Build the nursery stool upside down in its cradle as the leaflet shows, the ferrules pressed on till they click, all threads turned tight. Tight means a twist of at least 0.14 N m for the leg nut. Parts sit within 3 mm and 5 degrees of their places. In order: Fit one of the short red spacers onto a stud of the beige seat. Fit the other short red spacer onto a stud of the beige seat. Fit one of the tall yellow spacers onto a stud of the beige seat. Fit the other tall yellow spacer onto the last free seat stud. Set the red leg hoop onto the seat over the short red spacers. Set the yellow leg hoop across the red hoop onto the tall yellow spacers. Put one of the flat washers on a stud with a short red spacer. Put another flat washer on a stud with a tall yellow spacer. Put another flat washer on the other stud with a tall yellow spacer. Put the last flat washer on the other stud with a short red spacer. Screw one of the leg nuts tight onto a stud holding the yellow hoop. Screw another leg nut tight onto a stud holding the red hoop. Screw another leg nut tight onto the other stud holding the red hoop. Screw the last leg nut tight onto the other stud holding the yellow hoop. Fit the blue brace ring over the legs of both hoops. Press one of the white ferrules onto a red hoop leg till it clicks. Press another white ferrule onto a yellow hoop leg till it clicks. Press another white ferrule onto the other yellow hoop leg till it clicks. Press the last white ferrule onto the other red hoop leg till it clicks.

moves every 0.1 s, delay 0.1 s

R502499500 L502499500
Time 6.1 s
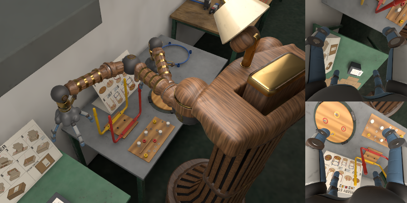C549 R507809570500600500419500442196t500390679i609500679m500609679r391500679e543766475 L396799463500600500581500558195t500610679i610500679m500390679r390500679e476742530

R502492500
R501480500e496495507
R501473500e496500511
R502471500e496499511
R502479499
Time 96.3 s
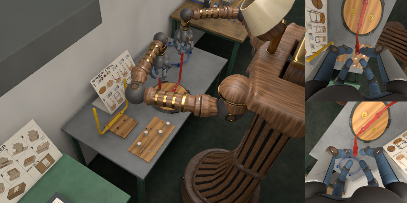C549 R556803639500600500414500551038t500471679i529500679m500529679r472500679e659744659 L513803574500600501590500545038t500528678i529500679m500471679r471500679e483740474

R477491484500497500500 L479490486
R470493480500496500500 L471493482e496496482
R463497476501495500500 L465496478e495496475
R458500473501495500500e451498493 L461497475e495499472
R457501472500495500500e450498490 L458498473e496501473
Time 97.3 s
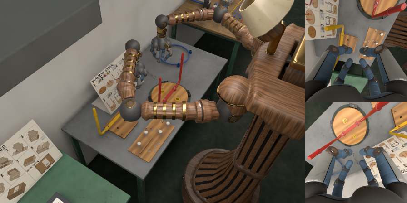C549 R515801615501600499406501535038t500471679i529500679m500529679r472500679e615740651 L473800551500600501590499544038t500528678i529500679m500471679r471500679e479738447

R458504473501495501500 L457503473e501502482
R458502473500495501500 L457502473e501503485
R458501473500495502500 L457502473e501500487
R458503474500495502500 L458504473e501502490
R457501475501495501500 L457501473e501500492
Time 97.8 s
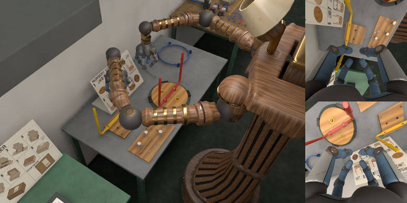C549 R491803599501600499403501525038t500471679i529500679m500529679r472500679e590739638 L448802536501600501590499544038t500528678i529500679m500471679r471500679e480739436

R458502474501495501500 L458503473e500501497
R458502473500494502500 L458503473e500501499
R458501475500494502500 L459503473500499501500e499500502
R459502476501495502500 L460505474e499502505
R466505479501496502500 L466506479500500501500e499503508
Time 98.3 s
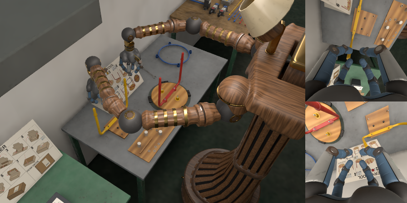C549 R466805585501600499401502515038t500471679i529500679m500529679r472500679e568738617 L424804520501600501589499545038t500528678i529500679m500471679r471500679e480738432

R476507485501497501500 L476508485
R487507492500498501500 L488508492
R496503498 L497503498
hold
hold
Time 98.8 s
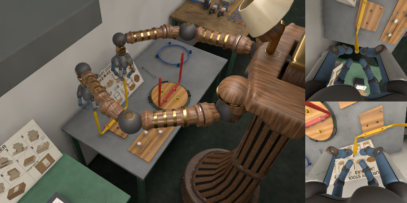C549 R456808579501600500401501511038t500471679i529500679m500529679r472500679e558738601 L414808514501600501589499545038t500528678i529500679m500471679r471500679e480740432

hold
R503507500 L503507500
R504516501 L504516500
R503521502 L503521501
R503522501 L502521501
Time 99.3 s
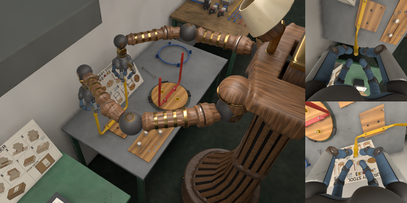C549 R456812579501600500401501511038t500471679i529500679m500529679r472500679e559740602 L414813514500600501589499545038t500528678i529500679m500471679r471500679e481742432

R503518500 L503517500e500508506
R502511501 L503511500
R502505500 L502503500
R503501500 L502500500
hold
